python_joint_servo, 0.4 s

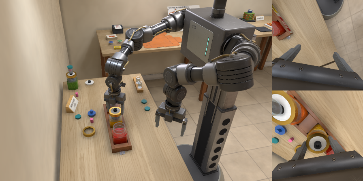R joints 82 -8 -107 45 -73 6 91, 598 -18 984, 0 0 -100, -81 59 0, 71. L joints 111 44 -126 125 -64 1 -151, 429 311 1093, 0 0 -100, -68 73 0, 110. Torso joints 906. Base. Camera 838 982 1832, -28 -77 -57, -94 33 1
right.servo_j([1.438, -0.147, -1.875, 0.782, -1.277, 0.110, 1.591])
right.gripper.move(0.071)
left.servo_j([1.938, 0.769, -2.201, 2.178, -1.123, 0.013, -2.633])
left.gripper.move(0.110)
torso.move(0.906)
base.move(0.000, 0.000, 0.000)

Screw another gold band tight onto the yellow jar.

right.servo_j([1.436, -0.136, -1.863, 0.798, -1.271, 0.091, 1.621])
right.gripper.move(0.086)
left.servo_j([1.938, 0.768, -2.201, 2.177, -1.123, 0.013, -2.633])
